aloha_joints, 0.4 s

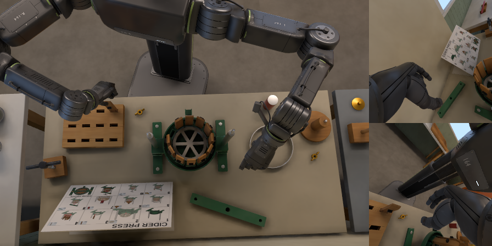R joints 92 42 -98 119 125 -79 -107, 326 -86 1001, 5 21 -98, -99 12 -3, 28, tips 13 19 104, 20 60 105, 5 59 105, -8 33 56, -18 33 50. L joints 126 98 -104 116 96 -68 1, 432 399 1142, 10 -4 -99, -93 34 -11, 32, tips 13 -9 104, 13 -70 106, 5 -36 62, -9 -34 56, -18 -32 50. Torso joints 750. Base. Camera 564 246 2048, -20 -5 -98, -25 97 0
[2.197, 1.706, -1.818, 2.033, 1.668, -1.186, 0.010, 0.39, 0.013, -0.009, 0.104, 0.013, -0.070, 0.106, 0.005, -0.036, 0.062, -0.009, -0.034, 0.056, -0.018, -0.032, 0.050, 1.599, 0.740, -1.716, 2.071, 2.180, -1.374, -1.867, 0.34, 0.013, 0.019, 0.104, 0.020, 0.060, 0.105, 0.005, 0.059, 0.105, -0.008, 0.033, 0.056, -0.018, 0.033, 0.050, 0.750, 0.000, 0.000, 0.000]

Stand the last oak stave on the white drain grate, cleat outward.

[2.188, 1.703, -1.803, 2.033, 1.671, -1.191, 0.011, 0.40, 0.013, -0.009, 0.105, 0.013, -0.070, 0.106, 0.005, -0.037, 0.062, -0.009, -0.034, 0.055, -0.018, -0.032, 0.050, 1.687, 0.588, -2.120, 1.955, 2.136, -1.359, -2.426, 0.35, 0.013, 0.019, 0.104, 0.020, 0.060, 0.105, 0.005, 0.059, 0.105, -0.009, 0.033, 0.055, -0.018, 0.033, 0.050, 0.748, 0.000, 0.000, 0.000]
